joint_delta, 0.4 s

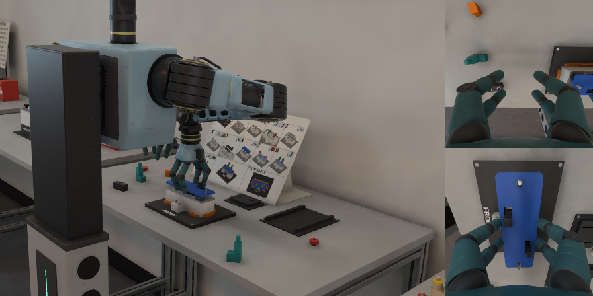R joints 78 1 -104 96 -104 77 -84, 332 82 903, 1 0 -100, 100 2 1, 52, tips 18 -33 130, 19 35 131, -19 35 131, -19 -34 131. L joints 86 80 -103 127 -101 77 -40, 362 300 953, 0 0 -100, 1 -100 0, 46, tips 18 31 131, 19 -31 132, -19 -30 132, -19 31 131. Torso joints 770. Base. Camera -663 -1141 1422, 66 71 -25, 74 -67 4

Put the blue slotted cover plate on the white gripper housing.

R502502501503501502501487t500499500i500501500m500501500r500499500 L495468510479534516641534t500520500i500480500m500480500r500520500 B500500500
